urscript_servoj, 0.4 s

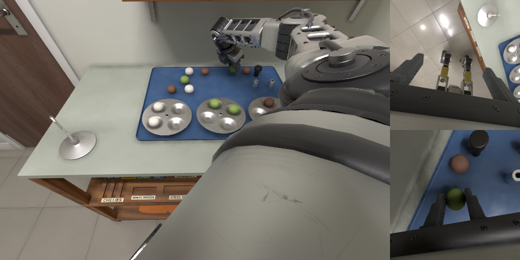R joints 60 71 -74 55 -124 74 95, 385 -709 59, -12 -51 -85, -97 23 0, 35. L joints 141 16 -122 68 -40 98 -139, 461 108 434, 0 0 -100, 0 -100 0, 110. Torso joints 394. Base. Head -51 52. Camera 87 -58 480, 39 -48 -79, -78 -63 0
servoj([1.0391, 1.2411, -1.2846, 0.9529, -2.1580, 1.2931, 1.6541]) # right
rq_move(173) # right
servoj([2.4675, 0.2714, -2.1348, 1.1902, -0.7015, 1.7051, -2.4177]) # left
rq_move(0) # left
set_torso([0.394])
set_base([0.000, 0.000, 0.0000])
set_head([-0.8903, 0.9079])

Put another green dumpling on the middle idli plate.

servoj([1.0074, 1.4382, -1.2733, 1.5107, -2.1680, 1.4647, 1.9072]) # right
rq_move(180) # right
set_base([0.000, 0.000, 0.0001])
set_head([-0.8925, 0.9064])
